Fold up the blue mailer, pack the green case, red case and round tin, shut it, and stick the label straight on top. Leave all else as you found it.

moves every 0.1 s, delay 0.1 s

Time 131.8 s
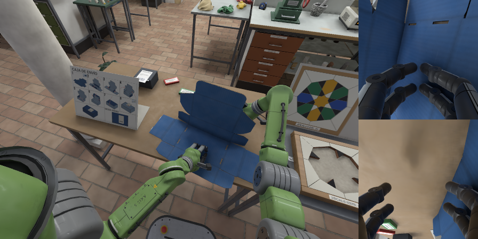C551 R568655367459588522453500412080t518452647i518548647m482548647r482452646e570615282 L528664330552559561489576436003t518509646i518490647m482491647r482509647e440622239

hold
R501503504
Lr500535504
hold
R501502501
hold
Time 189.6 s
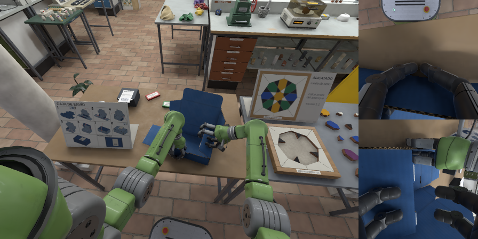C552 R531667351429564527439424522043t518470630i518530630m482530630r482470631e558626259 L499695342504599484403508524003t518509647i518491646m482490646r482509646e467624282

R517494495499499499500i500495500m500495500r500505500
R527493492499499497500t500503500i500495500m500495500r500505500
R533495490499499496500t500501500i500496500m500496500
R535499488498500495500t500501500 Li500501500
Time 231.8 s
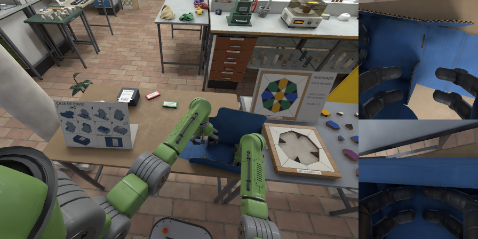C552 R580699337508598520473521406011t518487631i518513631m482513630r482487630e556639250 L535676349520598495402521507044t518530630i518470630m482470631r482530631e479616288

L490499481493467503500
L490500481494467503500
L491500482494468503500
Rm500520510 L491500482494468502500e491501485
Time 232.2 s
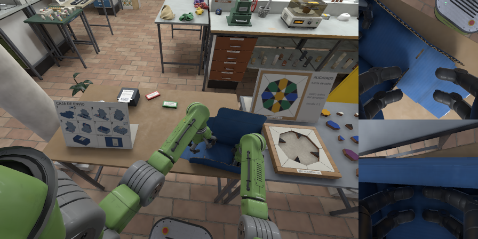C552 R580699337508598520473521406011t518487631i518513631m482513630r482487630e557639250 L530676340518598496413514454044t518530630i518470630m482470631r482530631e474615279

L491502481494469502500
L493512480495475502500
L497523481496482501500
L500533486497491501500
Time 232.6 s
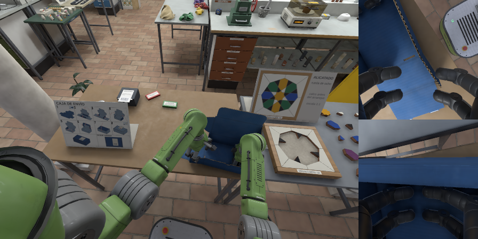C552 R580699337508598520473521406011t518487631i518513631m482513630r482487630e557639250 L527679333517598496438508422044t518530630i518470630m482470631r482530631e470616273

L501535492499497500500
L501523497
hold
hold
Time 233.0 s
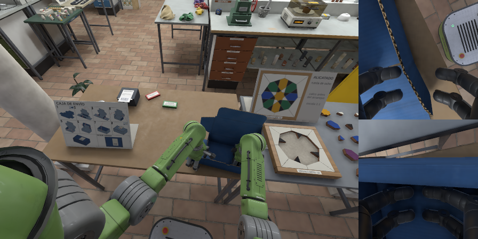C552 R580699337508598520473521406011t518487631i518513631m482513631r482487630e556639250 L527690329517598495442506419044t518530630i518470630m482470631r482530631e470620272

hold
L499503507500501500500t500494500i500505500m500505500r500495500
L499506514500503500500
L500504514501507500500i500505500m500505500r500495500
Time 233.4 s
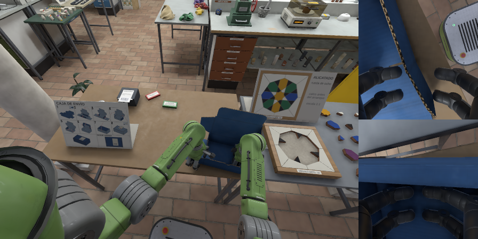C552 R580699337508598520473521406011t518487631i518513631m482513631r482487630e557639250 L527691332517598495441506420036t518525630i518473630m482474631r482527631e471620274

L502501511503512500500t500498500i500505500m500504500r500496500
L503499507503516499500r500501500
L504499505503519499500t500498500r500501500
Rm500521510 L504499505504519499500t500500499i500504498m500505498r500494498
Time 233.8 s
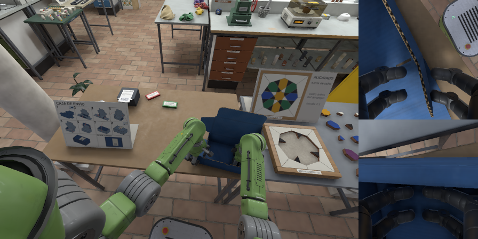C552 R580699337508598520473521406011t518487631i518513631m482513631r482487630e557639250 L528691336517598495425509435029t518523630i518478630m482477631r482526631e473620277

L505499504504519499500t500496497i500510495m500511495r500486494
L506498504503519499500t500494496i500513493m500514493r500482492
L506499504503520499500t500500501i500497502m500496502r500501501
L506500503503520499500r500507504
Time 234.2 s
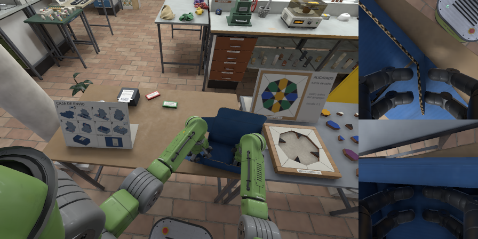C552 R580699337508598520473521406011t518487631i518513631m482513631r482487630e557639250 L530691338517598495410513459016t518519628i518487626m482487626r482514626e475621279

L506500502504519499500i500491505r500510506
L507501502504519499500r500506503
L507502502503519499500
L507502501503519499500
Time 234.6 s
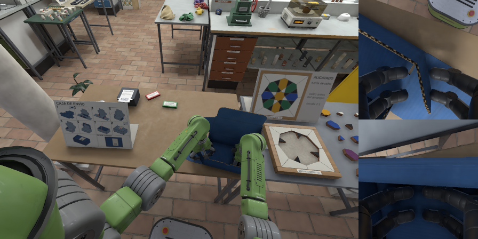C552 R580699337508598520473521406011t518487631i518513631m482513631r482487630e557639250 L533691339517598495402516487028t518522630i518478631m482478631r482525632e476621281

L507502500503520499500
L508501500504519498500r500499499
L509502500503518497500r500498499
L511502500502516496500r500497498
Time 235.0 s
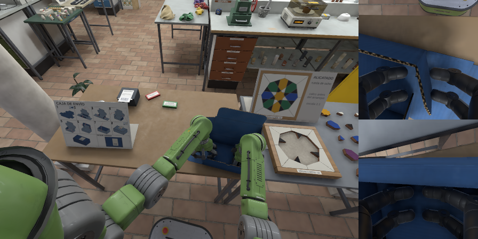C552 R580699337508598520473521406011t518487631i518513631m482513631r482487630e557639250 L536692339518598495403519515028t518522630i518478631m482478631r482526632e478622282

L514503500502514496500r500497499
L516503500501508495500r500497499
L518502500499503495500r500497499
L518501499499500496500
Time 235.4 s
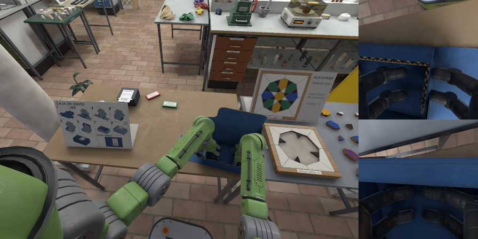C552 R580699337508598520473521406011t518487631i518513631m482513631r482487630e557639250 L543693339524597493407525528029t518523631i518478631m482478631r482522630e480622284

L517499498500500497500r500499500
L517499497500500498500t501499500
L517500496499500498500r500501500
L516500494
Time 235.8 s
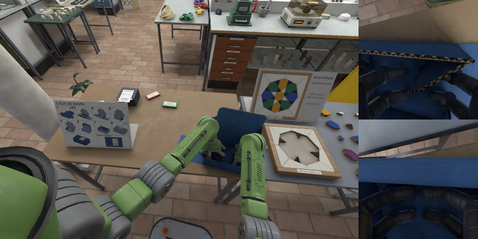C552 R580699337508598520473521406011t518487631i518513631m482513631r482487630e556639250 L550693338527596492408528528029t519523631i518478631m482478631r482522630e484622285

L513500491500499499500t500498500
L511499489
Rm500521510 L508499488500500499500
L506500489
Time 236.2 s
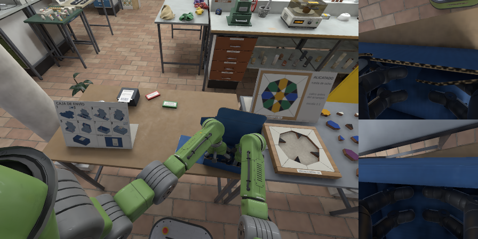C552 R580699337508598520473521406011t518487631i518513631m482513631r482487630e556639250 L555693334528596492408529528027t519522631i518478631m482478631r482523630e485622283

L504500490
hold
Rm500522510 L501500498
Lt500500499
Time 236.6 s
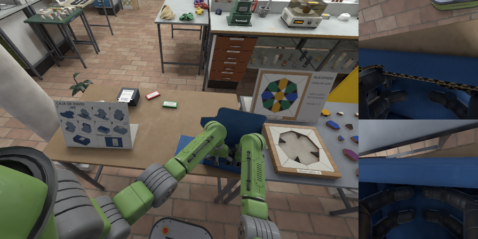C552 R580699337508598520473521406011t518487631i518513631m482513631r482487630e556639250 L556693331528596492409529528028t519522631i518478631m482478631r482523630e485622282

L500500499
hold
hold
Lt499500500
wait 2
Rm500521510
L499500500
L498500503
L493500511
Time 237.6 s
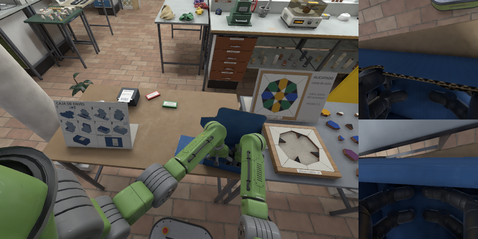C552 R580699337508598520473521406011t518487631i518513631m482513631r482487630e556639250 L556693331528596492409529528028t518522630i518478631m482478631r482523630e485622282

L488500519
L481500518500500501500
L475501513500500502500t501500500
L476500506501500503500
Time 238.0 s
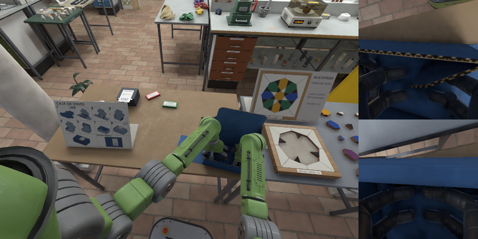C552 R580699337508598520473521406011t518487631i518513631m482513631r482487630e556639249 L548693338527596492408528528028t518522630i518478631m482478631r482523630e482622285

L479499502501500503500
L482493500501500504500
L483489499501500504500
L489491499501500503500
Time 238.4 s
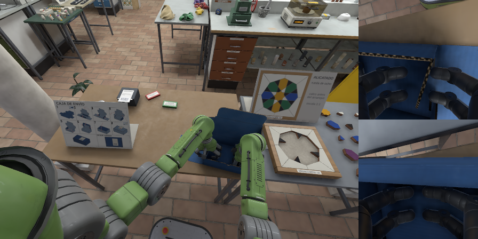C552 R580699337508598520473521406011t518487631i518513631m482513631r482487630e556639250 L541692339523597493407524528028t519522630i518478631m482478631r482523630e480622283

hold
hold
hold
hold
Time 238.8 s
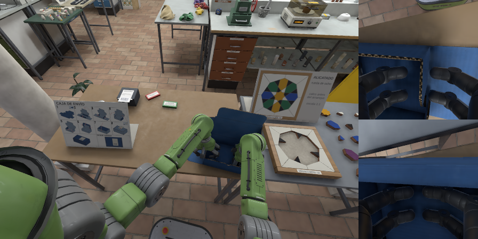C552 R580699337508598520473521406011t518487631i518513631m482513631r482487630e556639250 L539690339521598494407522528028t519522630i518478631m482478631r482523630e478622282

hold
R498512495 L494485504t500506500i500494500m500494500r500505500
L488471509500500501500t500508500i500492500m500492500r500507500
R498513495 L481464514
R498514495 L475467517
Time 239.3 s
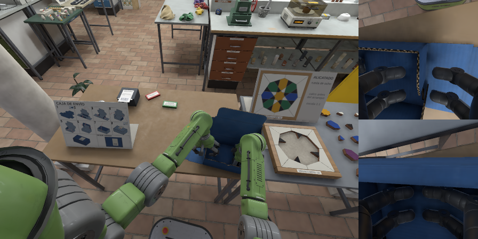C552 R580699337508598520473521406011t518487631i518514631m482513631r482487630e556639250 L535682341521598494407522528040t519528630i518473631m482472631r482527630e477619283

L465479521500500499500
L458492524
L455503524499500499500
L457510523499500499500
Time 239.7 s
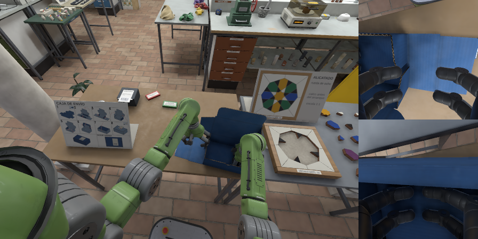C552 R581699337508598520473521406011t518487631i518513631m482513630r482487630e557639250 L521675351522597494407523528044t519530630i518470631m482470631r482529630e471617287

L461522518
L468532512
L479537506
L489535503501500502500
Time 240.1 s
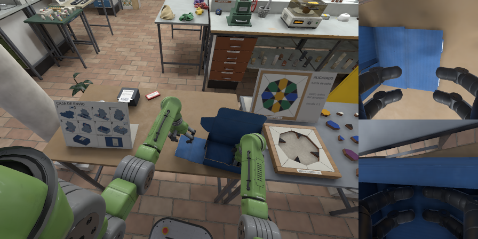C552 R581699337508598520473521406011t518487631i518513631m482513630r482487630e557639250 L506683357523597493407524528044t519530630i518470631m482470631r482529630e468619289

L495523501
hold
hold
hold
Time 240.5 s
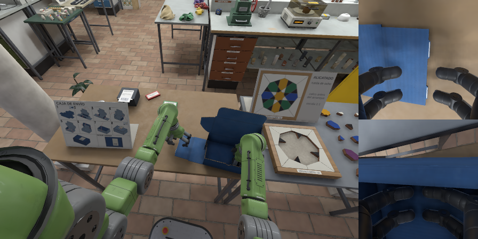C552 R581699337508598520473521406011t518487631i518513631m482513630r482487630e557639250 L503693358522597493407523528044t519530630i518470631m482470631r482529630e467623290

hold
hold
L501501501
hold
L501500500
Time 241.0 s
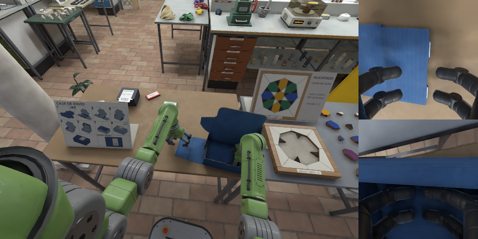C552 R581699337508598520473521406011t518487631i518513631m482513630r482487630e557639250 L503693358522597493407523528044t519530630i518470631m482470631r482529630e467623290

hold
hold
L501507498500499500500
L501513496
L503515495501499501500
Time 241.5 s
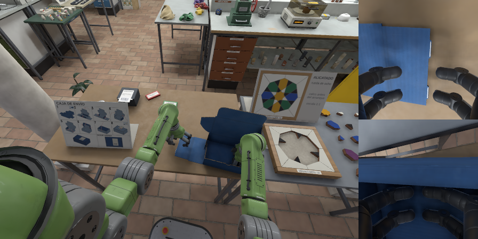C552 R581699337508598520473521406011t518487631i518513631m482513630r482487630e557639250 L504695358522597493407523528044t519530630i518470631m482470631r482529630e467624289

L506511497501499502500
L508507497
L510503497
L510501497
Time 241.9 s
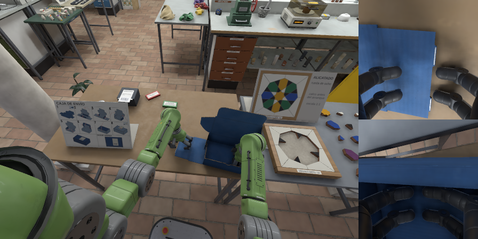C552 R581699337508598520473521406011t518487631i518513631m482513630r482487630e557639250 L506699356520598494406521527044t519530630i518470631m482470631r482529630e468625288

L508501498
Lt500500501i500501500m500501500
L505502499t500496500i500505498m500505498r500493498
Lt500495500i500506498m500506498r500492498
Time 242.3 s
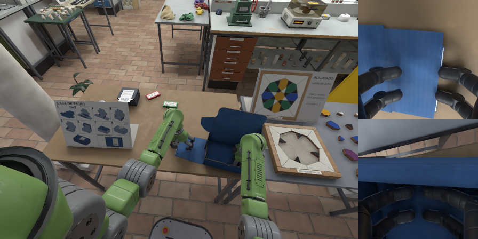C552 R581699337508598520473521406011t518487631i518513631m482513630r482487630e557639250 L508699356519598495406520527047t519534630i518470631m482470631r482533630e469624288

hold
hold
L505499499500500498500
L505497499499500497500
